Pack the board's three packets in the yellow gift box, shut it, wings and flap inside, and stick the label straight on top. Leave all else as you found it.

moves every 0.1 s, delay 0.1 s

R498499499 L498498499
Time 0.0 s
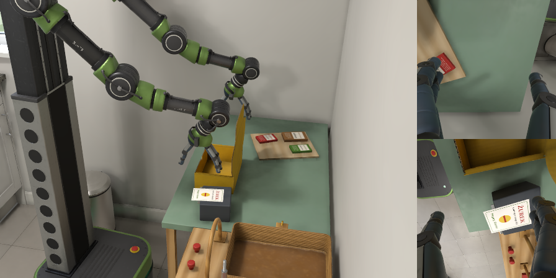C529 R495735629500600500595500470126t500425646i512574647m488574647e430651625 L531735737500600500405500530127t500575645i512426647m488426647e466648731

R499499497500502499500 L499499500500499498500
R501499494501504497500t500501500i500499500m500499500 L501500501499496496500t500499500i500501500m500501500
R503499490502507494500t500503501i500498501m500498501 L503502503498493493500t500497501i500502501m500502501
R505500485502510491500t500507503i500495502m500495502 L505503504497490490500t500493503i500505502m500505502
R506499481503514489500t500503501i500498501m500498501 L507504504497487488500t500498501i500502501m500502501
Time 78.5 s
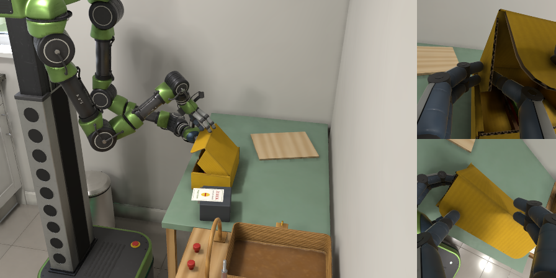C529 R500724681562578488540456420080t500450645i512548647m488548647e402712643 L512746696593505465465493407007t500509642i512487645m488484646e385716740

Lt500508503i500496501m500498501
Lt500508503i500496501m500498501
L498499500t500507502i500496501
L492498502502500503500t500504501m500498500
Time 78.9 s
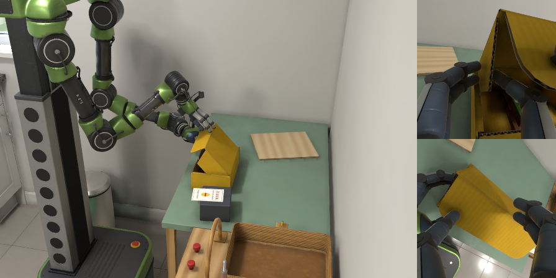C529 R500724681562578488540456420080t500451645i512548647m488548647e402712643 L512746696593505465465493407018t500517644i512483646m488482646e385716740

L484497505505500506500t500504501i500497501m500497500
L473496508507500509500
L467495511509500511500t500504500i500497500m500497500
L466495514510499514500t500503500
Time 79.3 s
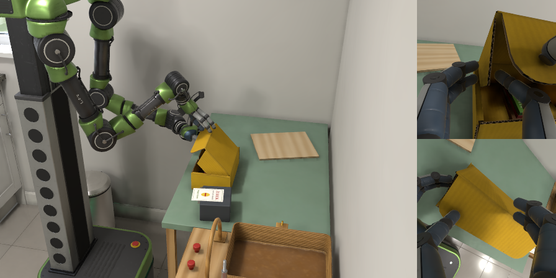C529 R500724681562578488540456420080t500451645i512548647m488548647e402712643 L505746698592515465465496406026t500522645i512479647m488479647e377714741

L472495517511499517500t500504500i500496500m500497500
L487495522511498519500
L503495527510498522500t500503500i500496500m500496500
L514496531509497523500
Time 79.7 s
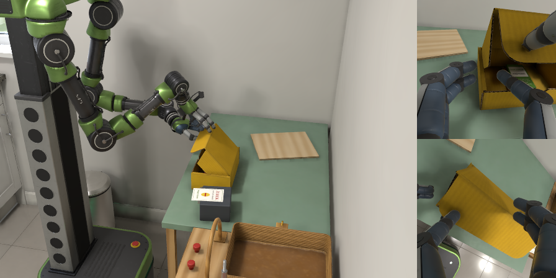C529 R500724681562578487540455420080t500451645i512548647m488548647e402712643 L499745703589534468467499406032t500525645i512476647m488476647e370713740

L520496532509497524500t500504500i500496500m500496500
L526497529509498524500m500497500
L533496524509499524500t500505500i500495500m500495500
L546495513508502523500
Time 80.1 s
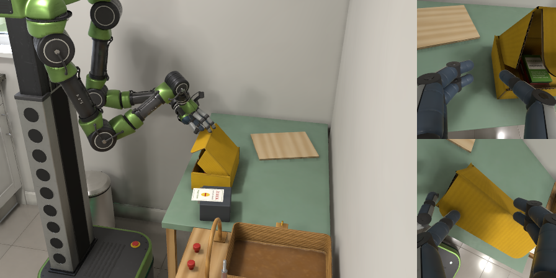C529 R500724681562578488540456420080t500451645i512548647m488548647e402712643 L505744713577558474469500405040t500529645i512472647m488472647e384716738

L559495502508504522500t500504500i500495500m500495500
L568494492507506521500t500504500i500496500m500496500
L569495483507507520500t500505500i500495500m500495500
L562496472507506521500
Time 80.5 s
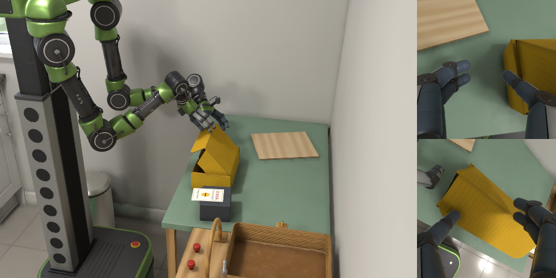C529 R500724681562578487540455420080t500451645i512548647m488548647e402712643 L524744714559577477465499406050t500534645i512467647m488467647e416715740

L551499460508504522500t500503500i500497500m500497500
L535502447510500522500i500498500m500498500
L521505438512498522500t500502500i500498500m500498500
L510507433512496521500
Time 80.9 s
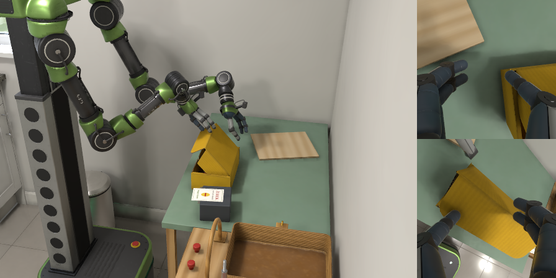C529 R500724681562578487540455420079t500451645i512548647m488548647e402712643 L540745700534593484462498407057t500537645i512464647m488464647e442705734

L505509436511496519500i500498500m500498500
L499516448509496515500t500501500
Rt500499500 L495522463507497511500i500499500m500499500
L492526479
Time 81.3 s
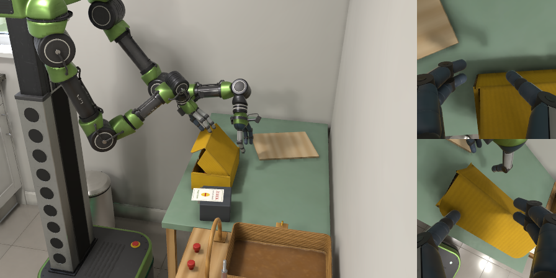C529 R500724681562578488540456420080t500451645i512548647m488548647e402712643 L542749683517598495466501406060t500539645i512462647m488462647e455696724

L491523491
L493516498
hold
hold
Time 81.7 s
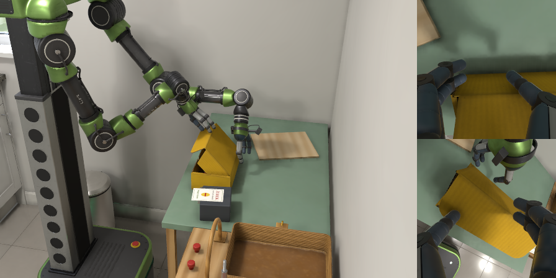C529 R500724681562578487540456420080t500451645i512548647m488548647e402712643 L539757680514599497467502406060t500539645i512462647m488462647e454696722

L499500500
hold
hold
L497499501
L492499502
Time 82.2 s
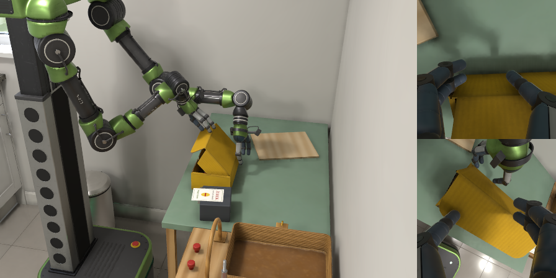C529 R500724681562578488540456420080t500451645i512548647m488548647e402712643 L539757680514599497467502406060t500539645i512462647m488462647e454696722

R500504499500500501500 L490499502
R500510499500500502500 L489499502
R501517498501500503500 L493499501500501500500
R502521498501500503500
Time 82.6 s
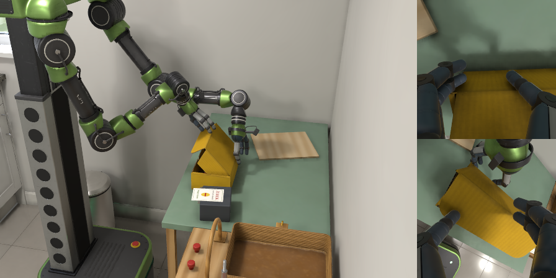C529 R500727681560579488541457420080t500451645i512548647m488548647e402712643 L537757680514599497467502406060t500539645i512462647m488462647e451698723

R504522497 L497500500
R505523497500500502500m500499500
R504522498m500498500
R502520498t500501501m500497500
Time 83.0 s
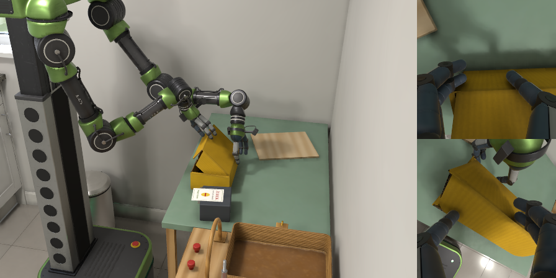C529 R501733681558580488542458419082t500450645i512548647m488550646e402712642 L537757680514599497467502406060t500539645i512462647m488462647e451698723

R500518499500500498500t500502501
R498517500499500496500 Lt500501501
R496517500498501494500t500501500i500499500
R494517501498501492500t500504500i500496500m500496501
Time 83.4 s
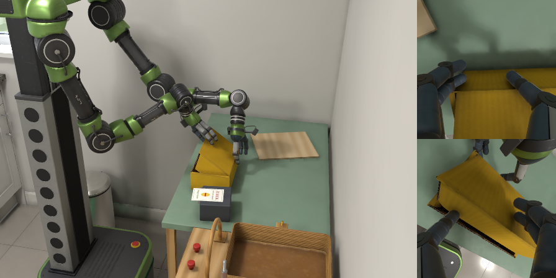C529 R502739681560579488541457420081t500450646i512548647m488549646e399713641 L537757680514599497467502406060t500539646i512462647m488462647e451698723

R494514501498500493500t500508500i500493500m500493501
R494511500499499497500t500510500i500493500m500492500
R495507500499498503500t500508500
R495506500500497509500t500504500i500499500m500494500 Lt500500499
